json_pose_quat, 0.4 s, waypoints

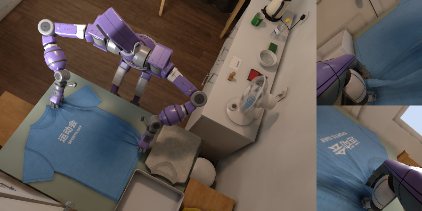R 468 -281 816, 2 0 -100, 100 0 2, 26, tips 15 27 124, 21 65 125, 4 70 125, -12 62 121. L 470 313 815, 2 0 -100, -100 0 -2, 24, tips 16 -29 123, 20 -66 125, 4 -70 125, -13 -63 121. Base. Camera 916 343 2426, -42 -3 -91, -41 90 16
{"right": {"position": [0.468, -0.281, 0.816], "rotation": [0.007, 0.709, 0.706, 0.006], "gripper": 0.026, "thumb": [0.015, 0.027, 0.124], "index": [0.021, 0.065, 0.125], "middle": [0.004, 0.070, 0.125], "ring": [-0.012, 0.062, 0.121]}, "left": {"position": [0.470, 0.313, 0.815], "rotation": [0.007, -0.707, 0.707, -0.007], "gripper": 0.024, "thumb": [0.016, -0.029, 0.123], "index": [0.020, -0.066, 0.125], "middle": [0.004, -0.070, 0.125], "ring": [-0.013, -0.063, 0.121]}, "base": [0.000, 0.000, 0.000]}

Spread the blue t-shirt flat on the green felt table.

{"right": {"position": [0.467, -0.281, 0.813], "rotation": [0.005, 0.709, 0.705, 0.004], "gripper": 0.000, "thumb": [0.018, 0.058, 0.111], "index": [0.020, 0.046, 0.119], "middle": [0.004, 0.058, 0.121]}, "left": {"position": [0.468, 0.313, 0.812], "rotation": [0.004, -0.707, 0.707, -0.004], "gripper": 0.001, "thumb": [0.019, -0.061, 0.111], "index": [0.020, -0.047, 0.118], "middle": [0.004, -0.058, 0.122], "ring": [-0.013, -0.062, 0.121]}}
